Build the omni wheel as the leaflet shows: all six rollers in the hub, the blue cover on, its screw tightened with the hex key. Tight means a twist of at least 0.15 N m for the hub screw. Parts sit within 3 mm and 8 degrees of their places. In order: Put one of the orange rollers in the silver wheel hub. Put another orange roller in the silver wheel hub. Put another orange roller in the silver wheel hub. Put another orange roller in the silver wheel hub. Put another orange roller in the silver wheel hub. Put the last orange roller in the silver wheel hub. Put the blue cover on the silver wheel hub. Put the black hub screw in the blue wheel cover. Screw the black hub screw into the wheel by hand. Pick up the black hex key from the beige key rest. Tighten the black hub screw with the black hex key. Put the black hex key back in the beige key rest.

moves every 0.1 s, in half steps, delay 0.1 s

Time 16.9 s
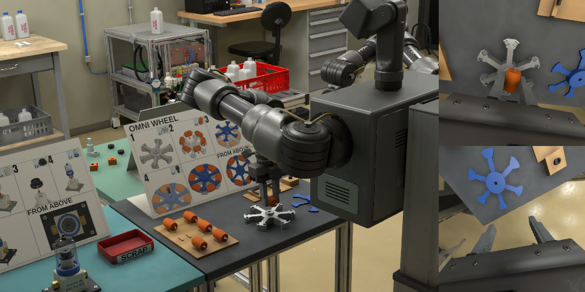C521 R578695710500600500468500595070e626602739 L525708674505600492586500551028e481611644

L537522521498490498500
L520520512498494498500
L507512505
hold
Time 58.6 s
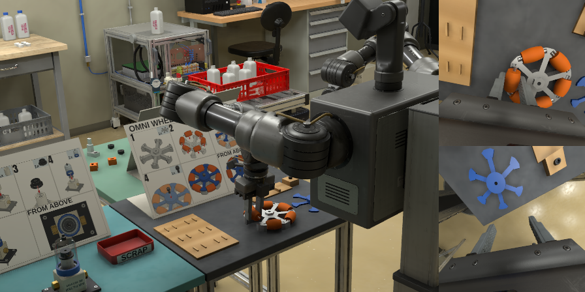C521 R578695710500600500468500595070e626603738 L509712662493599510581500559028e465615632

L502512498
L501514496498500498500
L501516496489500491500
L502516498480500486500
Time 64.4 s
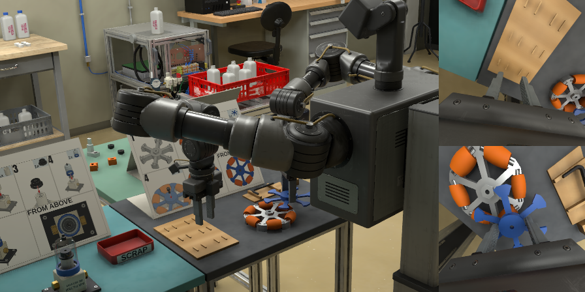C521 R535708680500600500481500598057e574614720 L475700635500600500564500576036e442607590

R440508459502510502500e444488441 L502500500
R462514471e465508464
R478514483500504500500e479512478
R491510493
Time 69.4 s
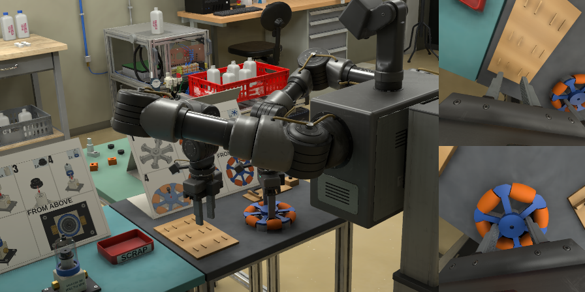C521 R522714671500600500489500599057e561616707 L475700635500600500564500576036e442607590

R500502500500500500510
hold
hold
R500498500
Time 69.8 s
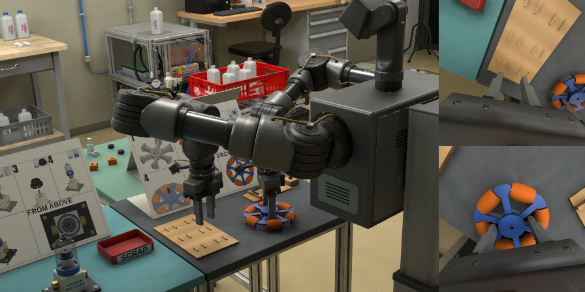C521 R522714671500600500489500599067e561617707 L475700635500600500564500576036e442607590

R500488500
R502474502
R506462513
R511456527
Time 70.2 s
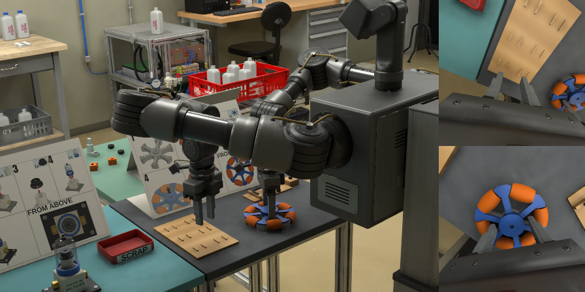C521 R522712671500600500489500599067e561615707 L475700635500600500564500576036e442607590

R518466550
R527484569
R534498590
R539500604500500500460
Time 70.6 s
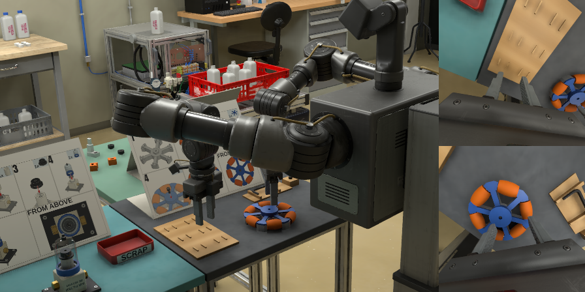C521 R525706679500600500489500599067e568610713 L475700635500600500564500576036e442607590

R542500612
R545500613
R545500615e573492547
R543498614e568492540
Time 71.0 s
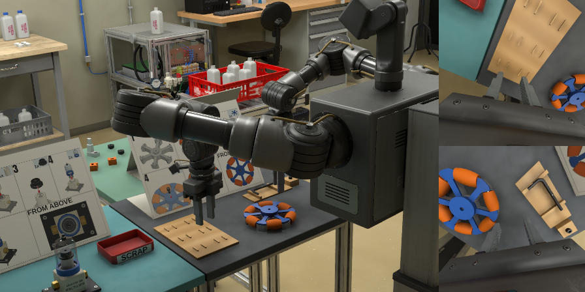C521 R532706699500600500489500599041e581609724 L475700635500600500564500576036e442607590

R543498614e567490536
R540500606
R536504592
R528506575
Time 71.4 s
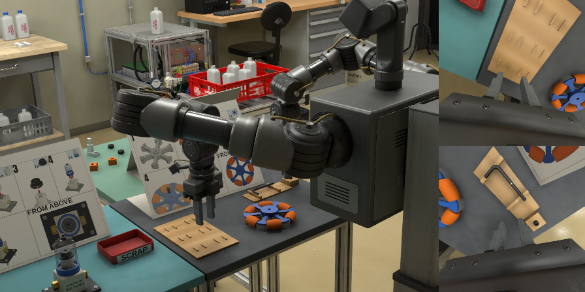C521 R540706721500600500489500599027e594608731 L475700635500600500564500576036e442607590

R520508550
R512510531
R506508515
hold
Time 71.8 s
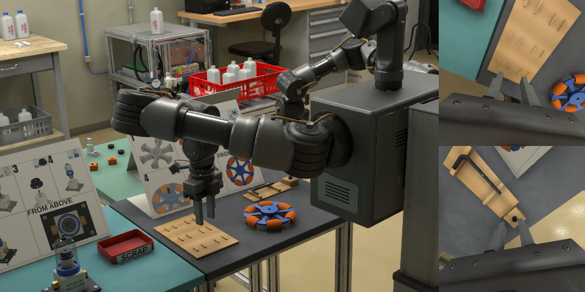C521 R545707732500600500489500599027e599609734 L475700635500600500564500576036e442607590

hold
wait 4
R500504500
R498510500
R498522502
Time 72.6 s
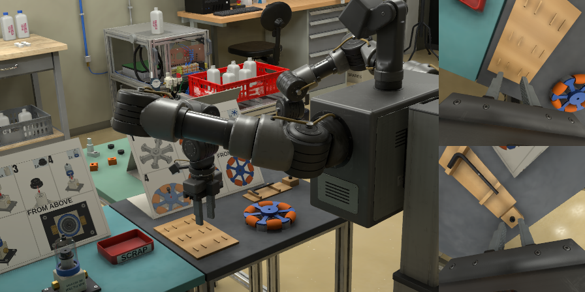C521 R545708733500600500489500599027e599610734 L475700635500600500564500576036e442607590

R498528502
R500526502
R500518500
R500508500
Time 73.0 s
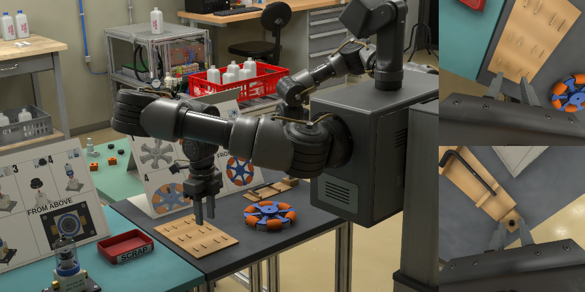C521 R545713733500600500489500599027e598613734 L475700635500600500564500576036e442607590

hold
hold
R500500500500500500482
hold
hold
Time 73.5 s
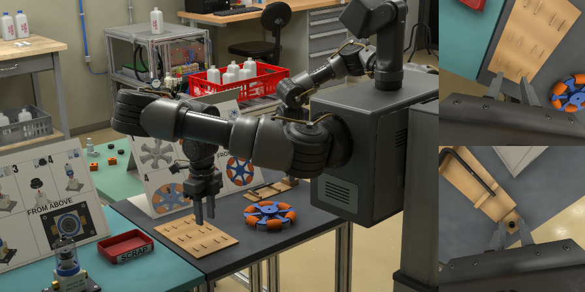C521 R545714733500600500489500599027e598614734 L475700635500600500564500576036e442607590

hold
hold
hold
R500492500
R500480500
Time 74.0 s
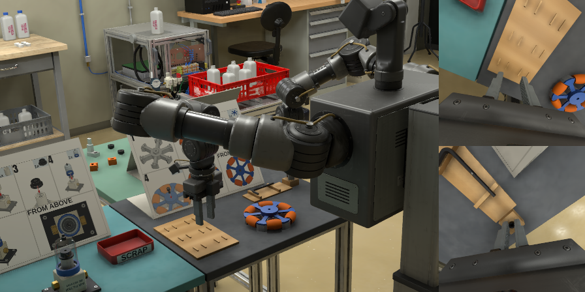C521 R545714733500600500489500599012e598614734 L475700635500600500564500576036e442607590

R499460496
R496442488500502500500
R491442473498506500500
R484458456498512500500
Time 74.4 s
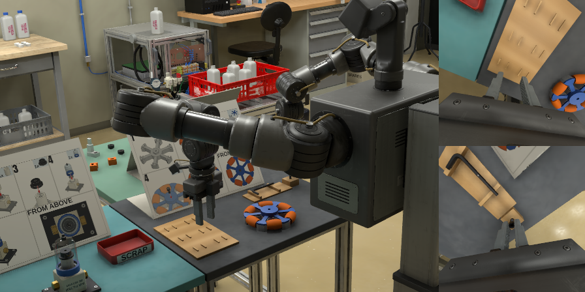C521 R544707732500600500489500599012e599609734 L475700635500600500564500576036e442607590

R475480431500516500500
R466494410500520500500e455494478
R460500390500524500500
R457500383500526500500
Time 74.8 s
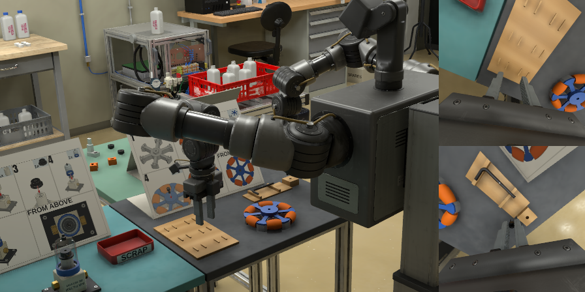C521 R540702721500600500499500600012e595606731 L475700635500600500564500577036e442607590

R454500377500528500500
R454500379500528500500
R456500379498526500500
R457500381498526500500
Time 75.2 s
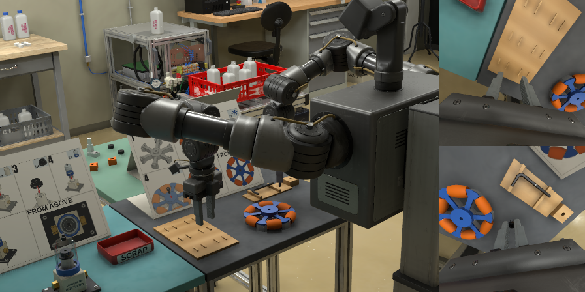C521 R532702698500600501517500599012e581608723 L475700635500600500564500577036e442607590

R462502392500524500500
R466506408500522500500e435490436
R475508431500516500500e451484446
R482510454498510500500e467492462
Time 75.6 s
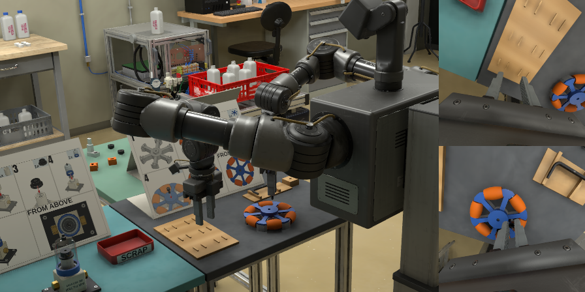C521 R524702677500600500533500595012e567609712 L475700635500600500564500576036e442607590

R491510473498506500500
hold
hold
hold
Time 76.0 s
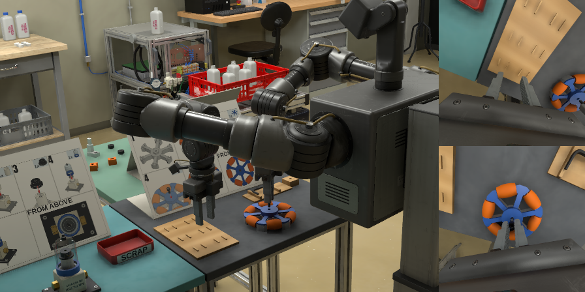C521 R521704670500600500538500593012e563608707 L475700635500600500564500576036e442607590

hold
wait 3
R500504500
R500508500
R502514500
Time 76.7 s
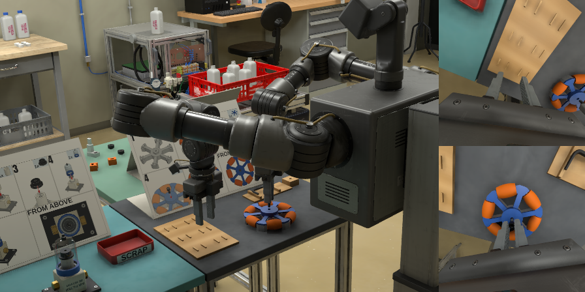C521 R521704671500600500537500593012e563609707 L475700635500600500564500576036e442607590

R502516500
R502518500
R500516500500500500490
R500514500
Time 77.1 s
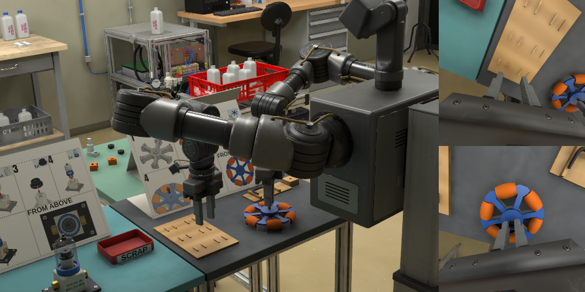C521 R522707671500600500537500593012e562611707 L475700635500600500564500577036e442607590

R500510498500506502500
R500506498500540502500
R500502500500580500500
R500502500500604500500
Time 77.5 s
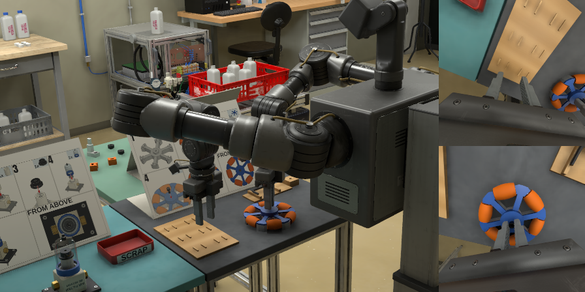C521 R522709671499600500545500589012e562613707 L475700635500600500564500576036e442607590

R500502500500610500500e498502496
R500502500500612500500
R500502498500612500500e498498496
R500502498500612500500e498496496
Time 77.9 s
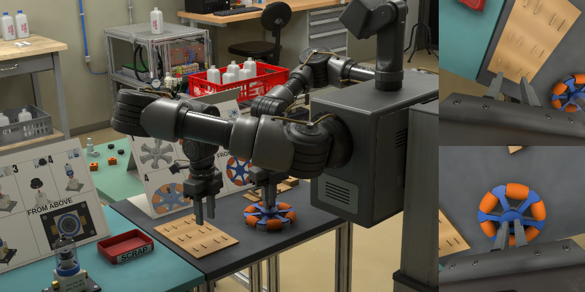C521 R522709671500600500592500539012e562615708 L475700635500600500564500576036e442607590

R500502498500612500500
R500502498500612500500e500508502
R500502498498612500500e500500500
R500502498498612500500
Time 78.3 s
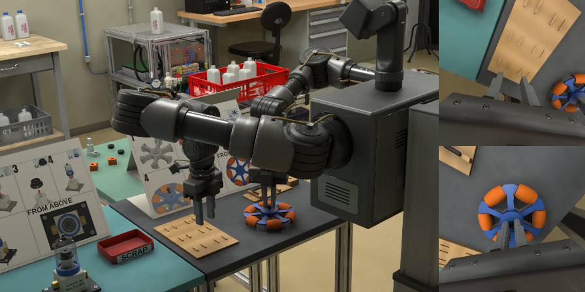C521 R522709671500600501595500468012e562615708 L475700635500600500564500576036e442607590

R500502498500612500500e500496500
R500502498500610500500e500500500
R500502498500612500500
R500502498500612500500e503520508
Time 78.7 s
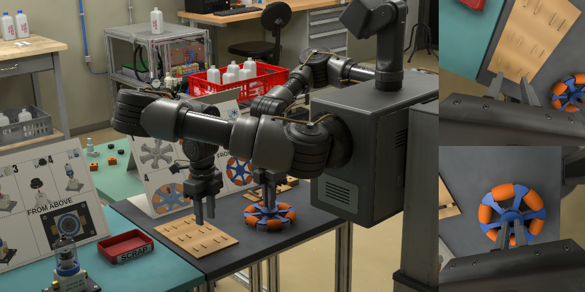C521 R522709671500600500548500413012e562614708 L475700635500600500564500576036e442607590

R500502498500604502500e500500500
R500502498500570502500
R500502500500532500515
R500502500498508500507
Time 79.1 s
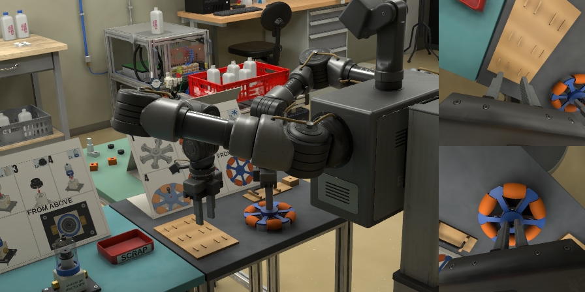C521 R522709670500600500485500401012e562615708 L475700635500600500564500576036e442607590

hold
R500500500500500500500
R500500500500492500500
R500500500500452500500e495484491
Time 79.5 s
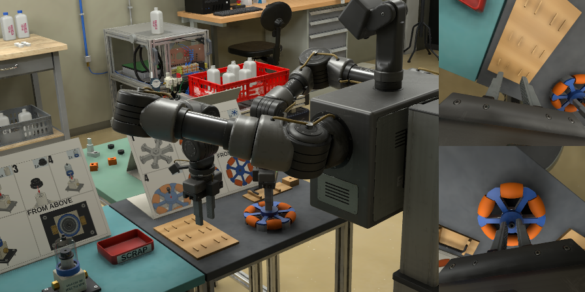C521 R522710670500600499482500402019e562616708 L475700635500600500564500577036e442607590

R500500500500410500500
R500498500500380500500
R502500500500374500500e494470485
R502500500500374500500
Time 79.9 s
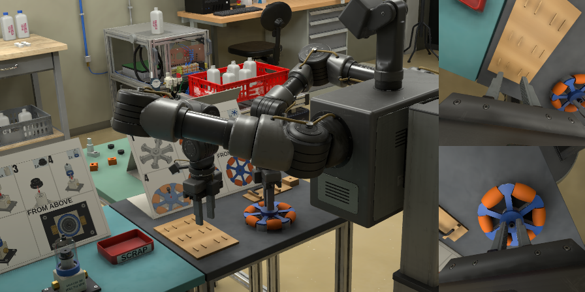C521 R521710670500600500529500404019e562612707 L475700635500600500564500577036e442607590

R500498500500374500500
R500498500500374500500
R500500500500374500500e494470483
R500500500500372500500
